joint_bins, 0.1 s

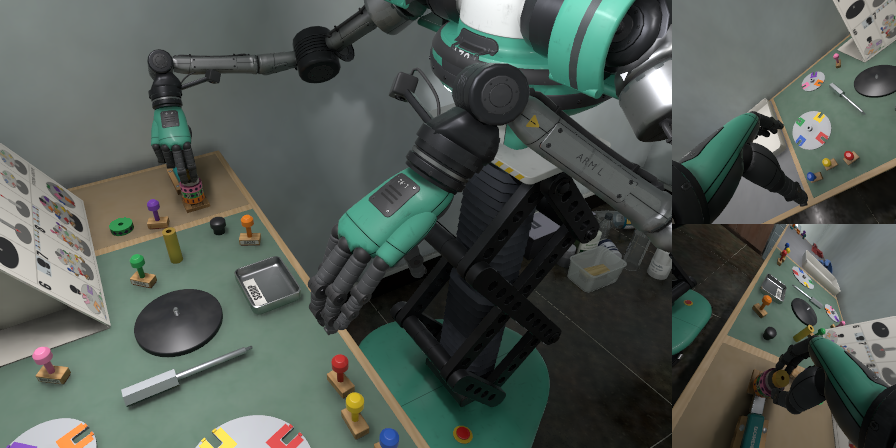R joints 37 39 -11 64 75 -93 -83, 511 -360 82, 1 0 -100, 21 98 0, 27, tips 14 24 124, 24 66 126, 6 66 125, -10 43 56, -22 42 51. L joints 23 56 -5 128 51 -92 33, 448 288 268, 0 0 -100, -100 0 0, 96, tips 15 12 123, 21 -106 124, 4 -106 125, -12 -107 122, -28 -104 102. Torso joints 316. Base. Camera 648 613 640, -35 -71 -60, -89 46 -2

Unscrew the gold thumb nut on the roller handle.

107 130 139 153 114 150 176 84 128 128 128 128 128 128 128 128 128 128 127 129 129 127 131 128 128 128 128 128 128 128 255 128 128 128 128 128 128 128 128 128 128 128 128 128 128 128 128 128 128 128
